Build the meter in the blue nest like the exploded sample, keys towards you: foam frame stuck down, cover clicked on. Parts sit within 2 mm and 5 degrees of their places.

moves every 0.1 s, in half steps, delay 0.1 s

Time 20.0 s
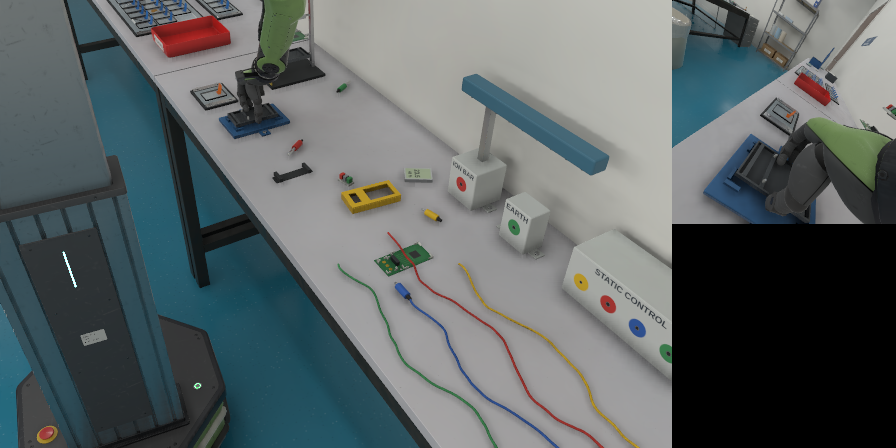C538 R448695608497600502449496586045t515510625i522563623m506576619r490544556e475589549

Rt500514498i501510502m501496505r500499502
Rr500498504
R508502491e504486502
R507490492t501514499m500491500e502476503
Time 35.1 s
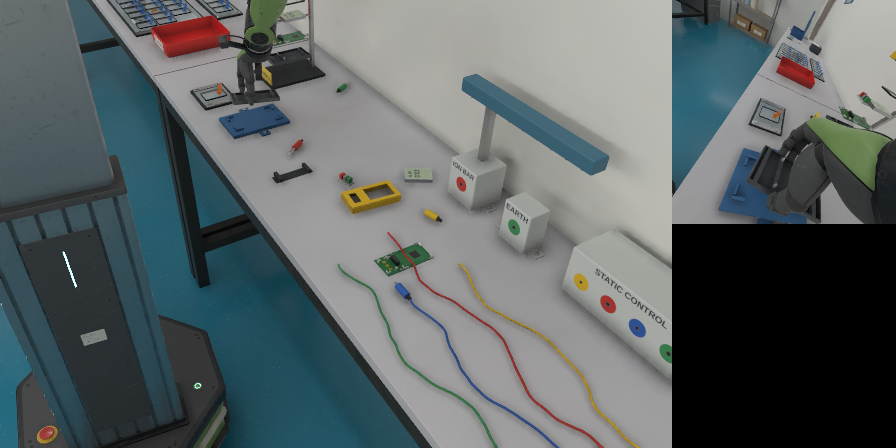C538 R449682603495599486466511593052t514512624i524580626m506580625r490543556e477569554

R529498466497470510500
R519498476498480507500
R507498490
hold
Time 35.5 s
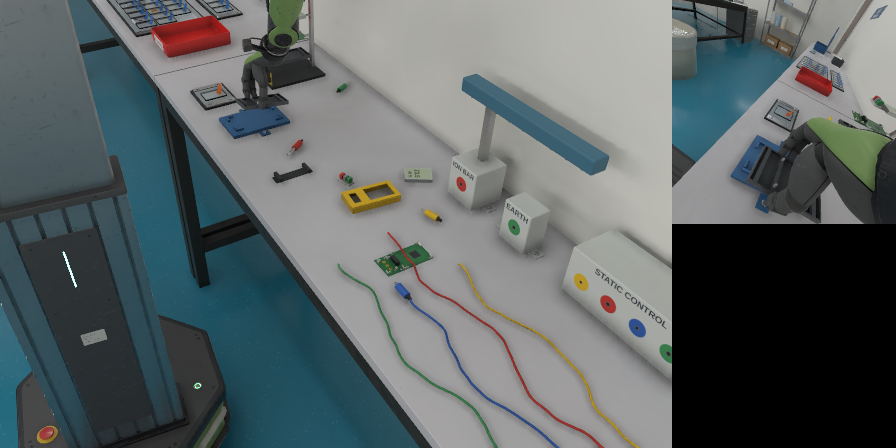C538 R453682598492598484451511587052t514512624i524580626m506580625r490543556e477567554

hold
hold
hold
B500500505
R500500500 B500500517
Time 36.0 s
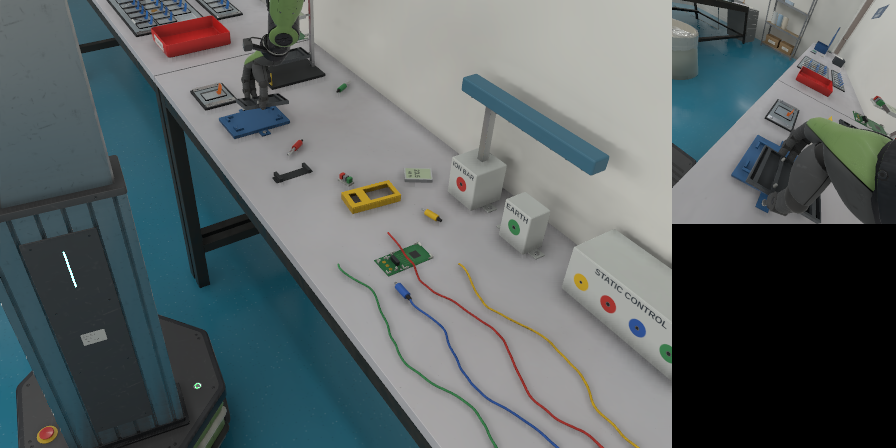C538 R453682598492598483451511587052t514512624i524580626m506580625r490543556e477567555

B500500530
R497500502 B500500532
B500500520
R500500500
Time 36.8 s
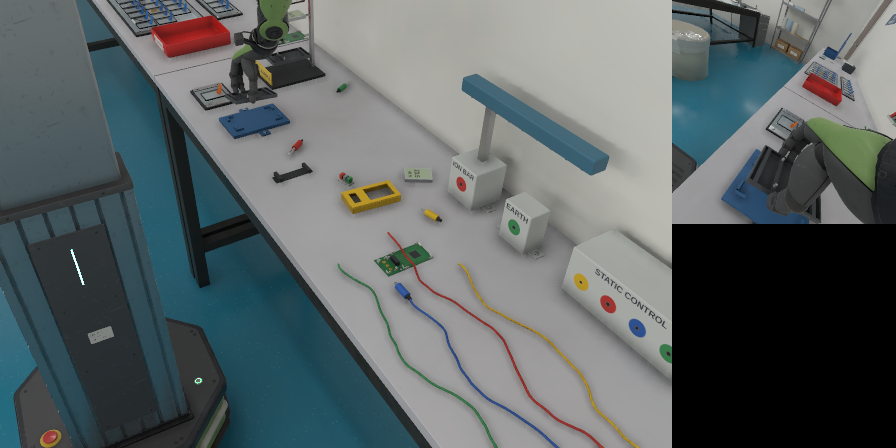C538 R446682605494598483445511583052t514512624i524580626m506580625r490543556e473567563

R499520498512506497500
R500540496523510495500
R499544494523510495500
R500536496517506497500
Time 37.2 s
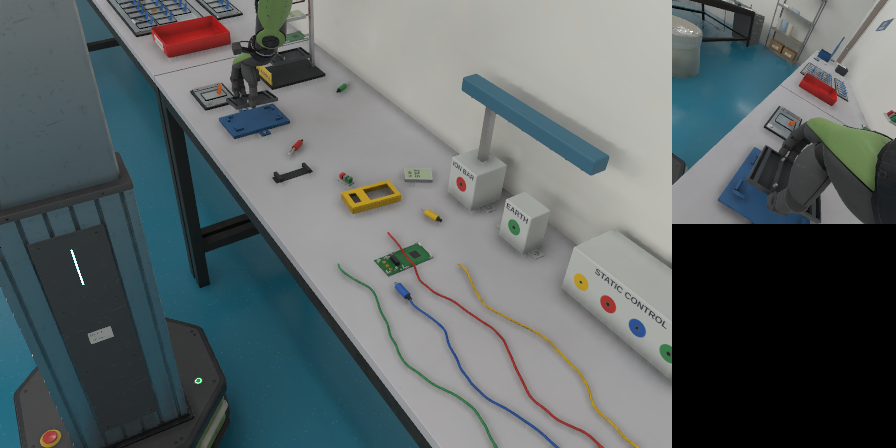C538 R446687605495600493449503586052t514512624i524580626m506580625r490543556e472577552

R497524499511504498500
hold
hold
hold
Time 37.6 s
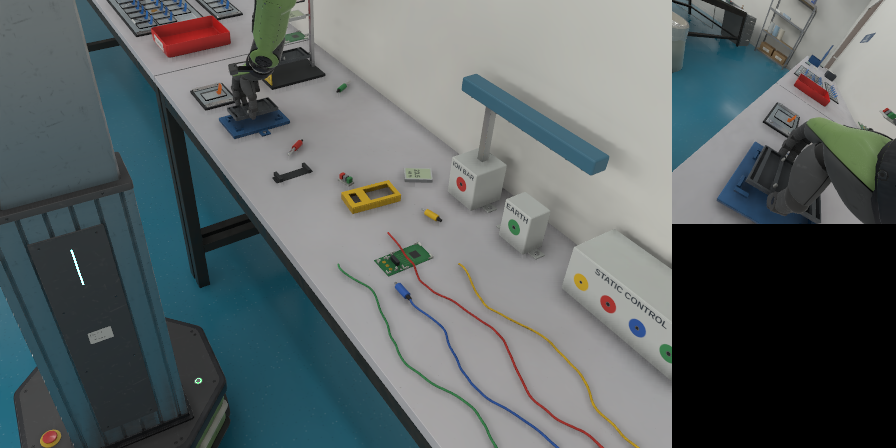C538 R446691605496600500451498587052t514512624i524580626m506580625r490543556e470582547

hold
hold
R501500497
R501502497499500498500
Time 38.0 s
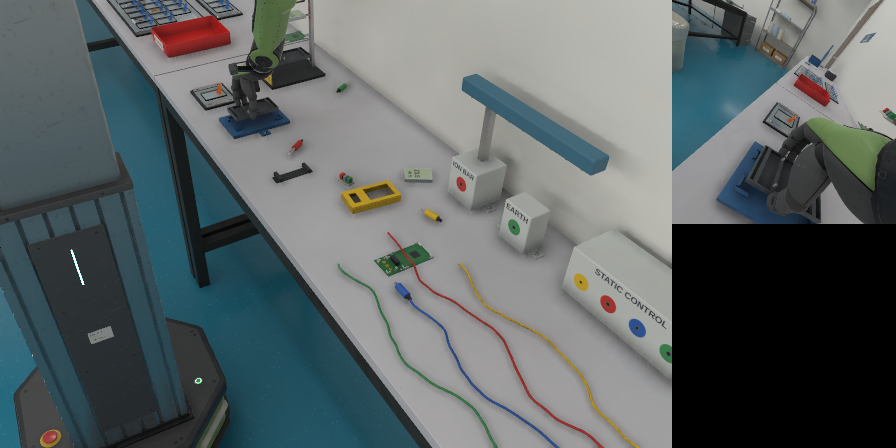C538 R446691605496600500451498587052t514512624i524580626m506580625r490543556e470582547

hold
hold
R500500500
R500508500e500510500
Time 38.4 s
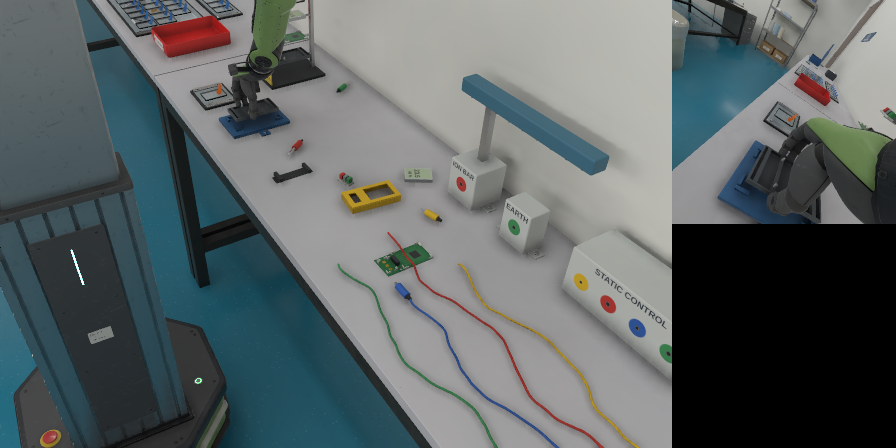C538 R446691604497600499451499587052t514512624i524580626m506580625r490543556e470582547

R500522500e500522500
R500532500e500532500
R501528502e500528500
R501514502
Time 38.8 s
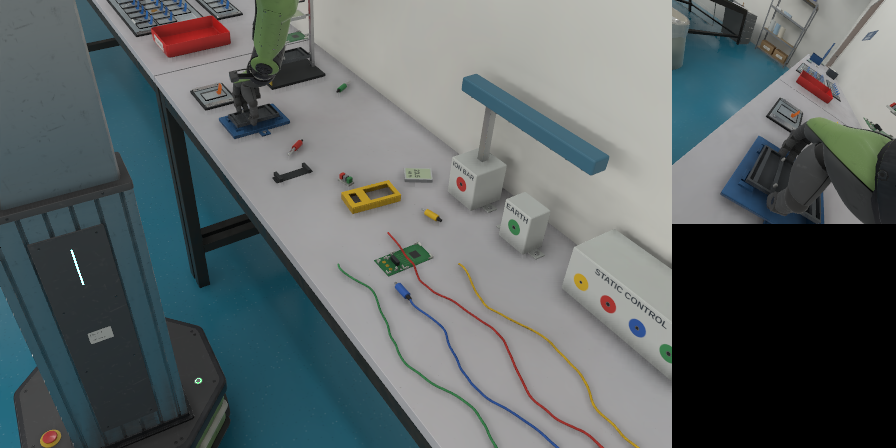C538 R446696604497600499451499587052t514513624i524580626m506580625r490543556e470587547

hold
hold
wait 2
R501502497t501512499i500494499m500495499
R501500497t500499500i500499500m500499500
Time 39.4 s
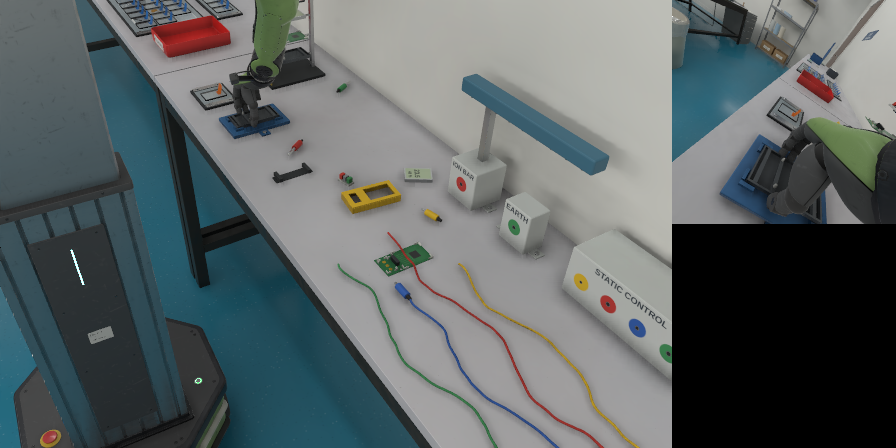C538 R446697605497600499451499587053t514512624i524579626m506580625r490543556e470587547

Rt500498500i500501500m500501500
R502498499498500501500t500497500i500502500m500503500
R502486499494498501500t500497500i500504500m500504500
R501472502488494503500t500495500i500507500m500506500r500499502
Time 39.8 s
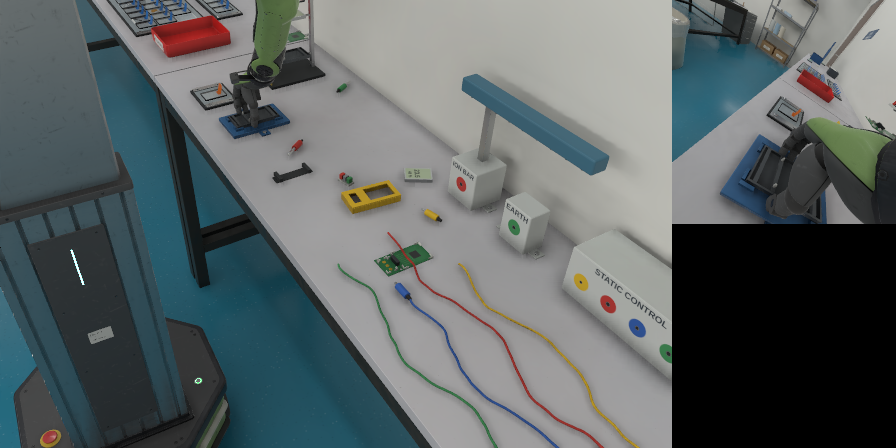C538 R446696604496600497451500587059t514509624i524583626m506583625r490543556e471586549

R500460504482492504500t500497500r500499505
R499454506476488508500t501499500i500503500r500499505
R500454504476486518500r500499506
R501460502482486523500r500499505
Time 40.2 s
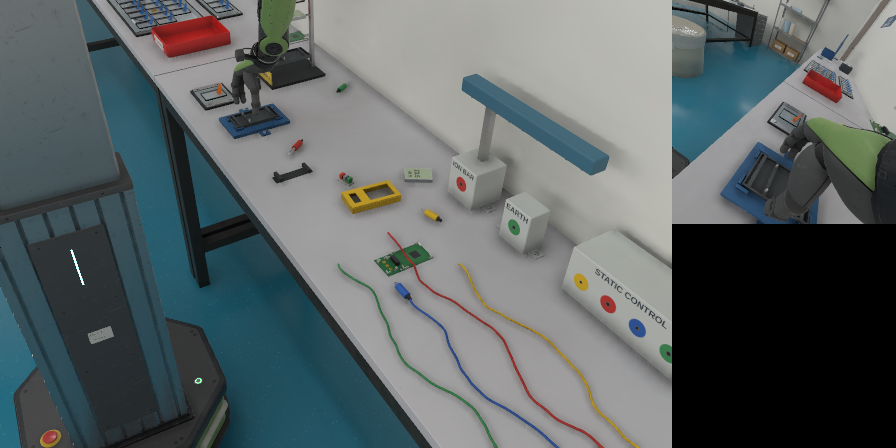C538 R446687605490598482444509582067t515506624i524588626m506588625r490541561e473573563

R503474501489492516500r500499504
hold
Rr500500501
Rr500500501
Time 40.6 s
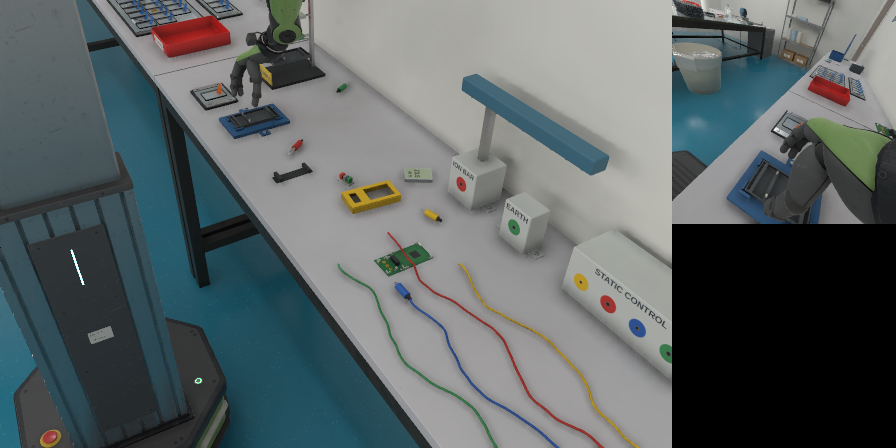C538 R446683604484596477440509579067t515506624i524588626m506588625r490540565e473571567

hold
B500500495
B500500485
B500500473
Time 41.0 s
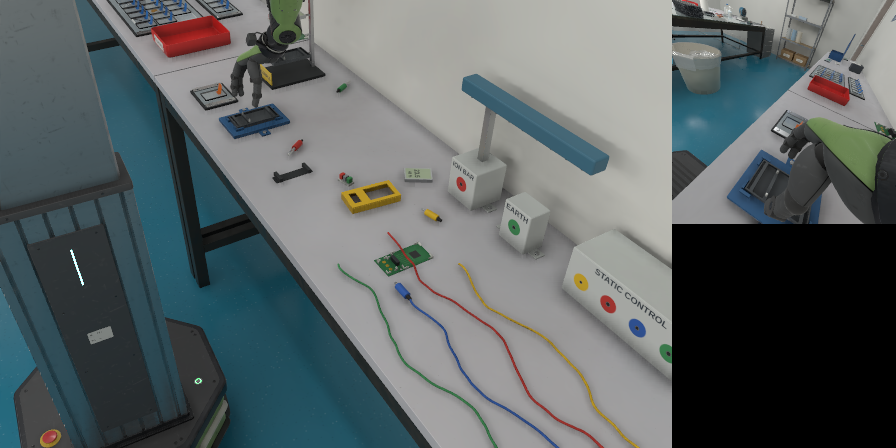C538 R448683603484596477441509580067t515506624i524588626m506588625r490540566e474571565

R501500497 B500500463
B500500453
R500500497 B500500445
R502500499 B500500437
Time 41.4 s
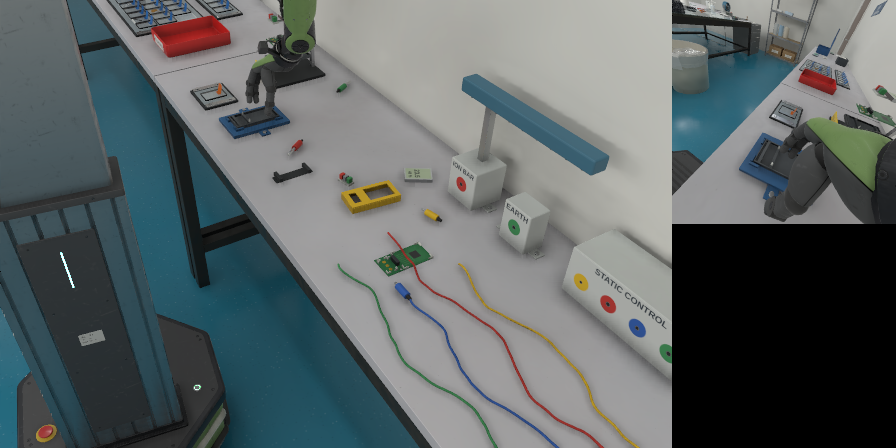C538 R460683591481596479452509587067t515506624i524588626m506588625r490540566e480571550

R502500499 B500500431
B500500425
B500500421
B500500419
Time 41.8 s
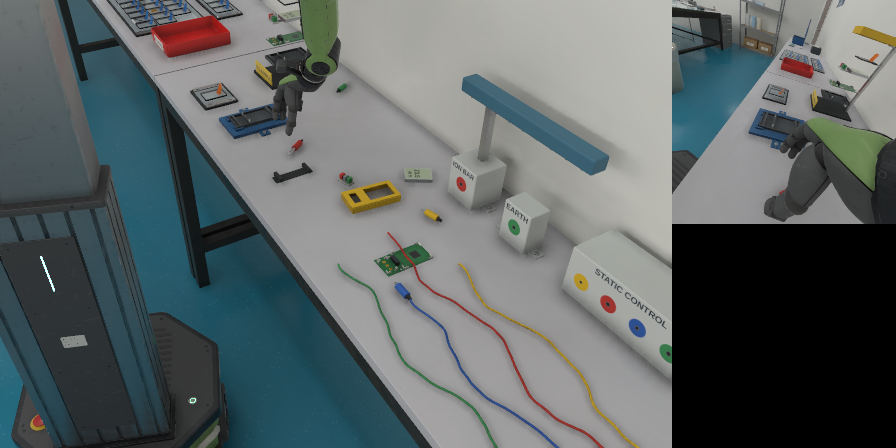C538 R475683568477596484472509596067t515506624i524588626m506588625r490540566e486571523

B500500419
R498500499 B500500419
B500500421
B500500425
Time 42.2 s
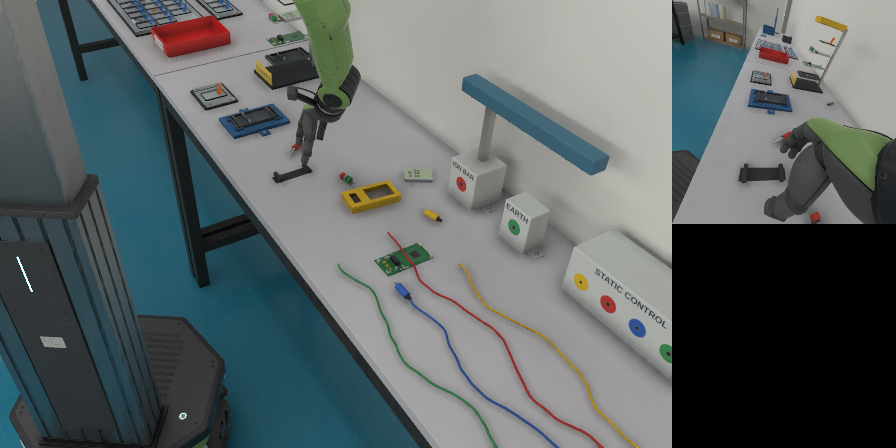C538 R486683540474596490496509600067t515506624i524588626m506588625r490540566e486571494

B500500430
B500500436
B500500444
B500500453
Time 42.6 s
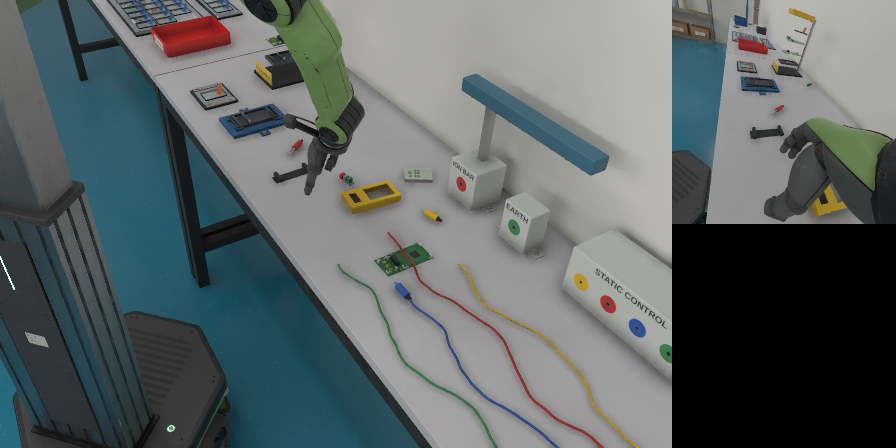C538 R489683515472596495515509598067t515506624i524588626m506588625r490540566e481571470

R500500502 B500500462
B500500472
R499498504 B500500483
hold
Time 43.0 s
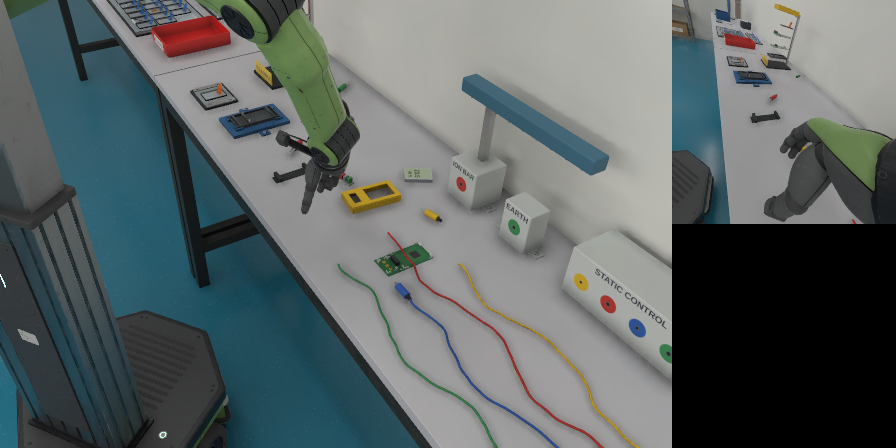C538 R490683504472596498524509597067t515506624i524588626m506588625r490540566e477571460

hold
R506498501500502500500t500502500m500499500 B500500500
R540492499498512500500t500510500i500492499m500491500
R577486496498524502500t500513500i500489499m500488500
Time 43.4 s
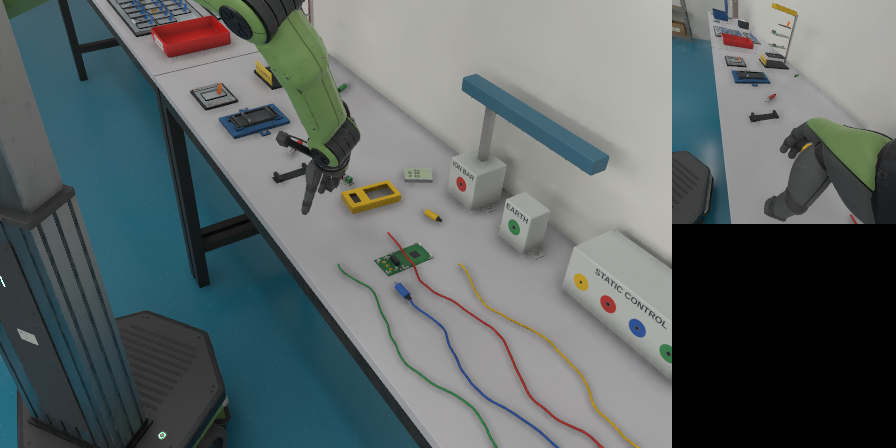C538 R493683504472596498527510596061t515509624i524586626m506585625r490540566e477571461

R587488485494530499500t500512500i500489500m500488500
R578496469490534497500t500510500i500488500m500488500
R567500460491534495500t500509500i500489500m500488500
R560502455489534495500t500509500i500490500m500495500
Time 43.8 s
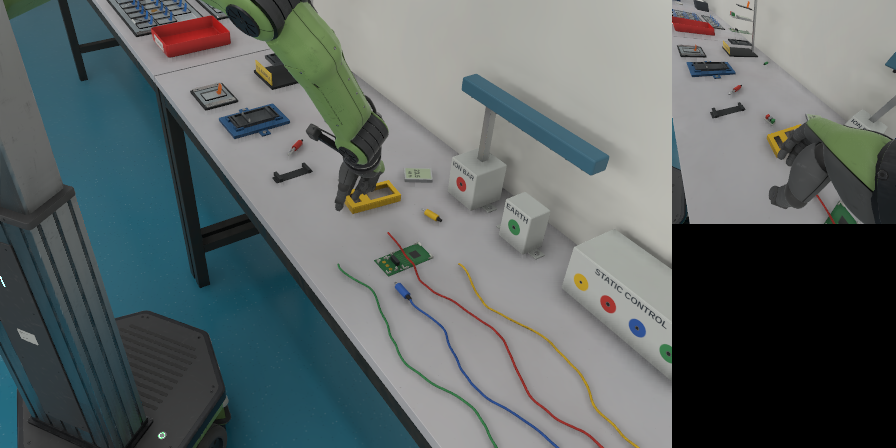C538 R510681499473596500549514586031t515523624i524570625m506569625r490540566e478571462

R556502453489534493500t500502500i500496500m500495500
R555502450489534493500t500503500i500497500m500498500
R551502450489534493500
R547500449489534493500t501510498i499495499m500496499r500500498
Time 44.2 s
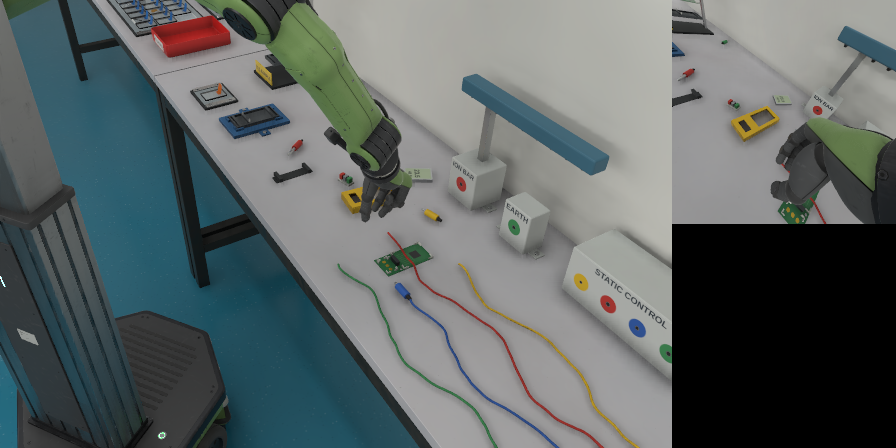C538 R522682488477597498569518570022t515528624i524565625m506565625r490540566e478571461

R543500447489534491500t500503500i500499500m500499500r500500499
R538500450489530491500t499499500i500501500r500500501
R522500468493518493500t499496501m500502501r500500501
hold
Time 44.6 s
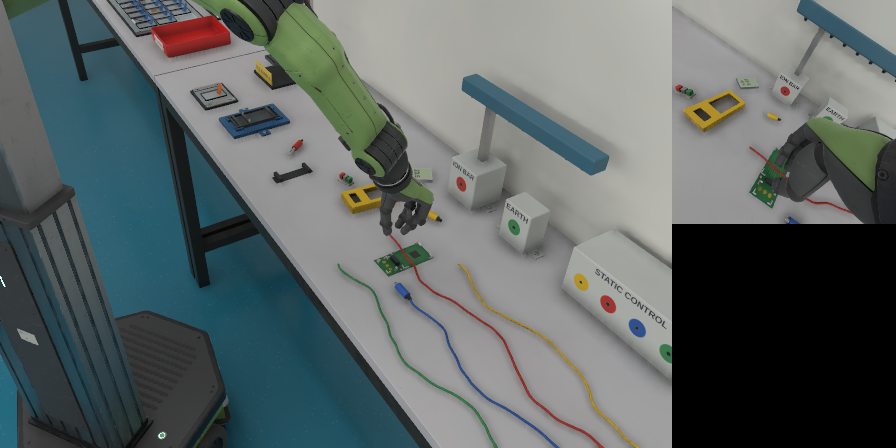C538 R529681478482598496583517553019t515530624i524564625m506564625r490540566e477571461

R500500500
R500500502500500500500
hold
R500508500e500508500
R500518500e500518500
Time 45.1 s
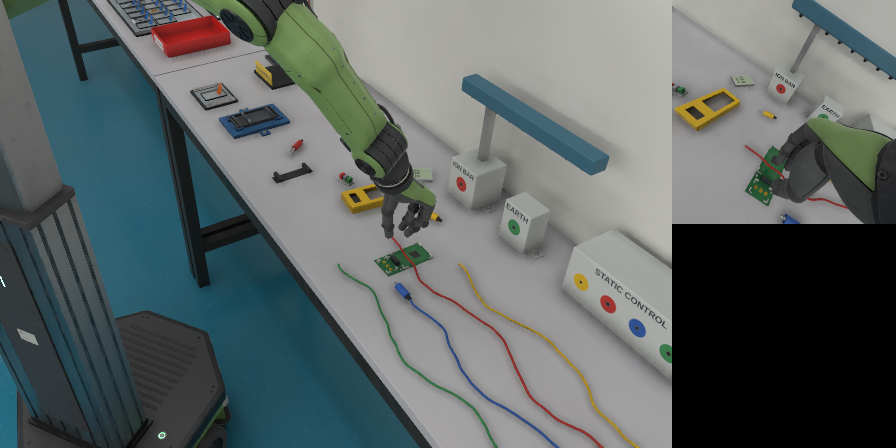C538 R529682478482598496583517552020t515529624i524565625m506564626r490540566e477572460

R500524500e500524500
R500516502e500516500
hold
hold
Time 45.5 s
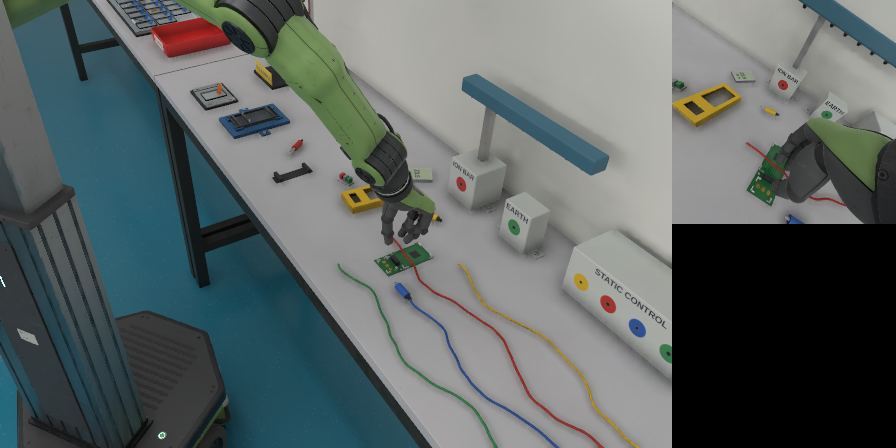C538 R530686478482598496583517553020t515529624i524565625m506564626r490540566e477575461

R498520500503502488500
R498544500505504478500
R496552498505506478500
R498544500504504484500
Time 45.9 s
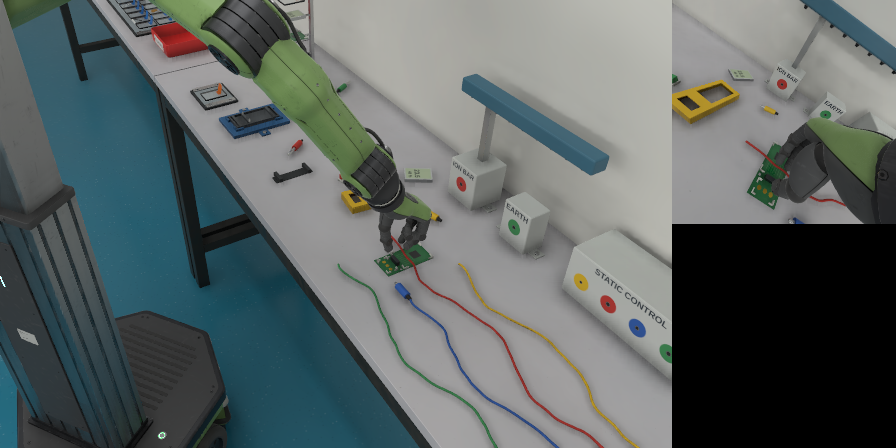C538 R530692478493600499586506551020t515529624i524565625m506564626r490540566e470585456

R498536502501502488500
R498528504501502492500
R498516502
R500506500500500498500
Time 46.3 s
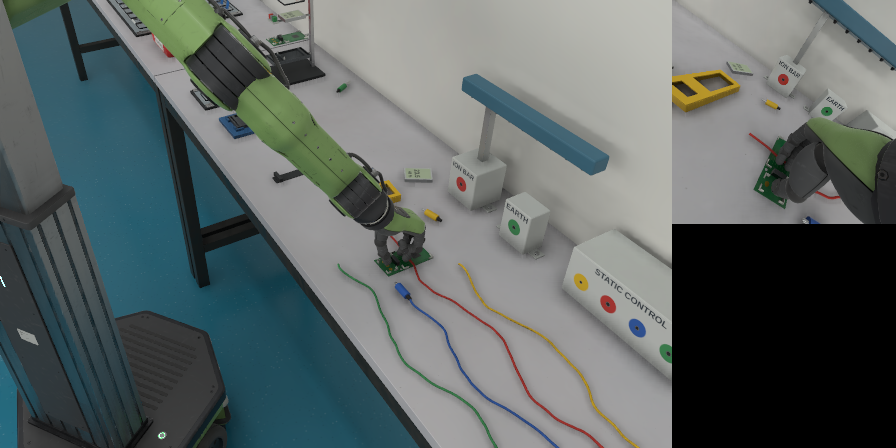C538 R529698479499600500587500549020t515529624i524565625m506564626r490540566e465594456

hold
hold
Rt500505500i500497501m500495500
Rt500506500
Ri500495500m500494500
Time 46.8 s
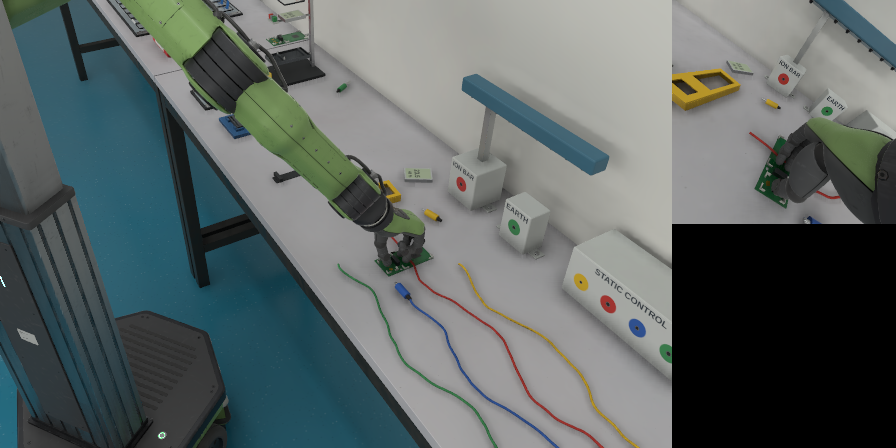C538 R530699479500600500587500550016t515531625i524563626m506562626r490540566e465594456

Rt500505500i500493500m500494500
Rt500505500i500493500m500494500
Rt500505500i500493500m500494500
Rt500502499m500498499
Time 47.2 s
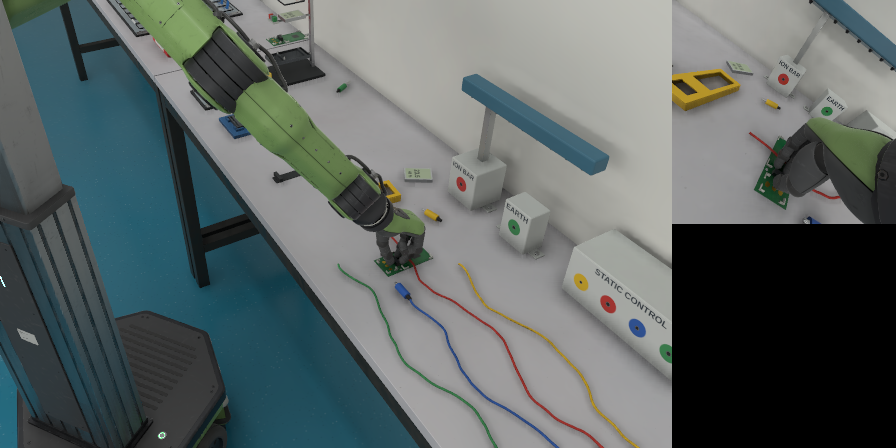C538 R530698479500600500587500550005t515536625i524556626m506556626r490540566e465594456

Rt501508497i499497498m500496497r500500499
Rt501514494i498495497m500494496r500500497
Rt502518493i498494497m500493496
Rt502516494r500500497
